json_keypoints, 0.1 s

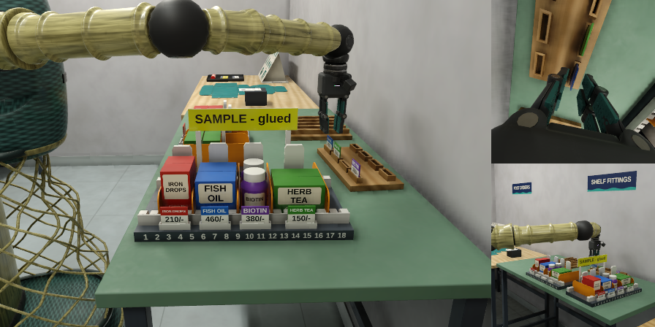R 934 -328 95, 0 0 -100, -99 17 0, 27. Base. Camera 399 -1364 384, 25 91 -33, 96 -26 -1
{"arm": {"points": [934.2, -328.8, 214.5, 957.1, -332.5, 94.4, 910.4, -324.5, 94.6]}, "base": [0.0, 0.0, 0.000]}

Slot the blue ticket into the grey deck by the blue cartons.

{"arm": {"points": [933.6, -328.3, 207.5, 956.5, -331.9, 87.4, 909.8, -323.9, 87.6]}, "base": [-0.1, 0.0, 0.000]}
